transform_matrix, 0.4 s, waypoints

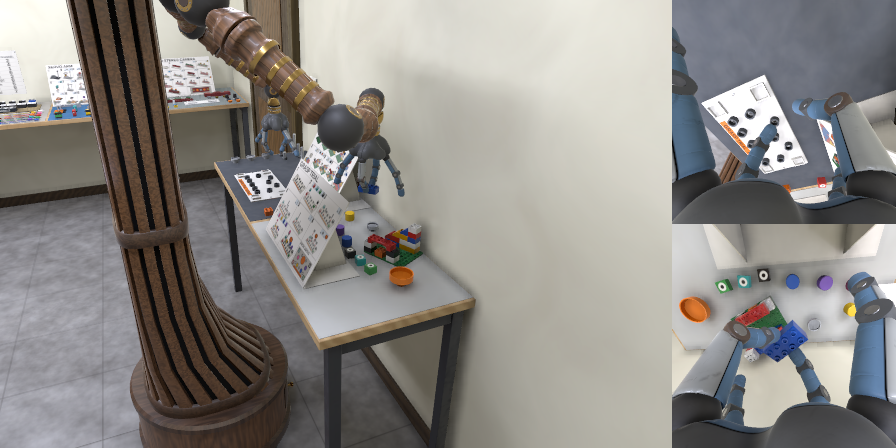R 574 -168 227, -1 0 -100, 75 66 0, 24, tips 0 -21 177, 115 0 177, 0 23 177, -115 0 177. L 482 622 119, 0 0 -100, 92 38 0, 40, tips 0 30 179, 146 0 157, 0 -30 178, -146 0 157. Base. Camera -114 -1546 864, 34 82 -45, 92 -38 0
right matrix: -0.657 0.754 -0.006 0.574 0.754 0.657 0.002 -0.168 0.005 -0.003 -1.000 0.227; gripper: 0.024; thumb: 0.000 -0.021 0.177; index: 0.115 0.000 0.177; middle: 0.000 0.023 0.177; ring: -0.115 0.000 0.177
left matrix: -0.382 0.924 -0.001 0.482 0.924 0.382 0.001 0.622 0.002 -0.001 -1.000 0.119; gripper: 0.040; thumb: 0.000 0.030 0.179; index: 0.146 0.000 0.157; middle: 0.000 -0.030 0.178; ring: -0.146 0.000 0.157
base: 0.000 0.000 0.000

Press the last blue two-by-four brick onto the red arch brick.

right matrix: -0.453 0.892 0.003 0.583 0.892 0.453 -0.004 -0.247 -0.005 0.001 -1.000 0.132; gripper: 0.009; thumb: 0.000 0.007 0.158; middle: 0.000 -0.019 0.146
left matrix: -0.382 0.924 -0.002 0.483 0.924 0.382 0.001 0.622 0.002 -0.002 -1.000 0.119; gripper: 0.041; thumb: 0.000 0.030 0.178; index: 0.145 0.000 0.158; ring: -0.146 0.000 0.158
